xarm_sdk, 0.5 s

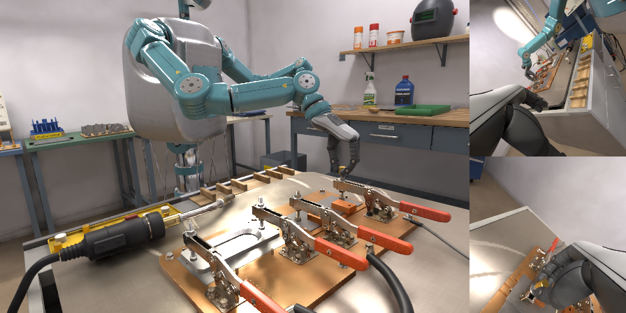R 629 -279 903, 0 0 -100, 87 -49 0, 7, tips 15 34 124, 24 57 126, 7 55 125. L 424 285 1004, 4 -17 -98, -24 96 -18, 96, tips 15 12 123, 21 -106 124, 4 -106 125. Base. Camera 670 -1003 1119, -40 88 -24, 92 40 -6
right.set_servo_cartesian([629.5, -278.9, 903.5, -179.9, -0.3, 60.5])
right.set_gripper_position(60)
right.move_thumb(15.5, 34.5, 124.2)
right.move_index(23.7, 57.3, 125.6)
right.move_middle(6.7, 55.3, 125.3)
left.set_servo_cartesian([423.7, 284.5, 1004.1, -169.8, 0.0, -166.1])
left.set_gripper_position(850)
left.move_thumb(15.1, 12.0, 123.1)
left.move_index(21.2, -105.6, 124.2)
left.move_middle(4.1, -106.2, 125.3)
base.move(0.0, 0.0, 0.0)

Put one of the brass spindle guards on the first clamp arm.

right.set_servo_cartesian([629.5, -278.5, 901.5, -179.9, -0.2, 60.5])
right.set_gripper_position(0)
right.move_thumb(15.7, 42.6, 122.0)
right.move_index(23.0, 53.9, 124.3)
right.move_middle(5.7, 51.3, 123.3)
left.set_servo_cartesian([424.0, 284.4, 1004.2, -169.8, -0.1, -166.1])
